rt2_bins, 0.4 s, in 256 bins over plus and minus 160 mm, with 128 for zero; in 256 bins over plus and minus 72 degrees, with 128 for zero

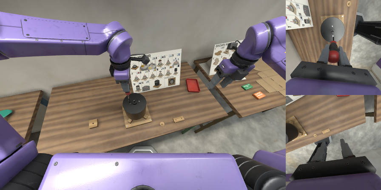R 406 -339 362, -1 0 -100, 7 -100 0, 46. L 404 77 352, 0 0 -100, -100 -3 0, 29. Base. Head 0 57. Camera 120 0 718, 54 0 -84, 0 -100 0

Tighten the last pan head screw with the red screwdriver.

0 128 128 128 128 128 128 131 128 128 129 127 127 215 255 128 128 128 128 128
